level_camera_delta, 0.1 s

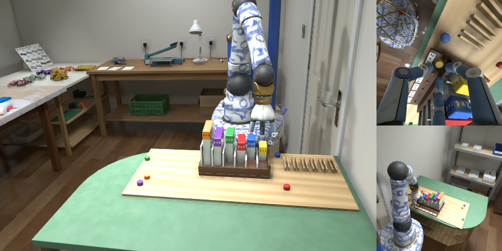R 249 525 1073, -3 99 -16, -21 -16 -97, 28, tips 0 -22 147, 19 11 146, -19 11 146. Base. Camera 596, -2 38 92, 100 5 0

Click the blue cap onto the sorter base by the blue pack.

R507482500501518497509t500496500i504502500m496502500 B500500500
